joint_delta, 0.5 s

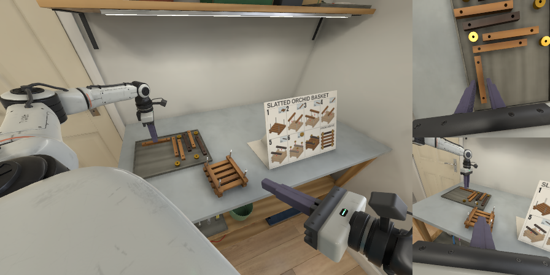R joints 92 43 -108 125 -123 12 -154, 395 75 181, 19 89 -42, 98 -21 0, 0. L joints 95 89 -106 76 93 -79 -43, 356 641 47, 0 0 -100, -49 -87 0, 30. Torso joints 391. Base. Head 43 40. Camera 132 58 520, 56 52 -64, 68 -73 0

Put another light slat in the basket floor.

L473489485487514540490500 B500500500
